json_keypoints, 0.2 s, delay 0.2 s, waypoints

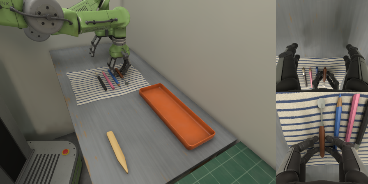R 487 220 17, 0 0 -100, -91 -40 0, 18, tips 18 -16 146, 18 17 147, -18 17 147, -18 -17 146. L 405 360 59, 0 0 -100, 92 40 0, 126, tips 18 74 147, 18 -74 147, -18 -74 146, -18 74 146. Base. Camera 506 -496 448, 9 79 -61, 100 -6 7
{"right": {"points": [486.6, 219.7, 136.7, 503.9, 227.6, 16.7, 469.3, 212.4, 16.7], "thumb": [18.4, -16.4, 146.4], "index": [18.4, 17.4, 146.6], "middle": [-18.4, 17.0, 146.6], "ring": [-18.4, -16.6, 146.4]}, "left": {"points": [404.9, 360.9, 178.9, 472.1, 389.8, 58.9, 338.3, 331.1, 58.9], "thumb": [18.4, 74.0, 146.7], "index": [18.4, -74.4, 146.9], "middle": [-18.4, -74.1, 146.4], "ring": [-18.4, 74.0, 146.4]}, "base": [0.0, 0.0, 0.000]}

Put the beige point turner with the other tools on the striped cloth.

{"right": {"points": [486.1, 219.0, 157.4, 505.8, 227.2, 37.4, 466.7, 209.9, 37.4], "thumb": [18.4, -20.4, 146.4], "index": [18.4, 20.4, 146.6], "middle": [-18.4, 20.4, 146.7], "ring": [-18.4, -20.2, 146.4]}, "left": {"points": [405.6, 359.4, 179.0, 472.2, 389.6, 59.1, 338.9, 329.9, 59.0], "thumb": [18.4, 73.1, 146.8], "index": [18.4, -74.3, 147.0], "middle": [-18.4, -73.6, 147.2], "ring": [-18.4, 74.2, 147.2]}, "base": [-0.4, -0.5, 0.000]}
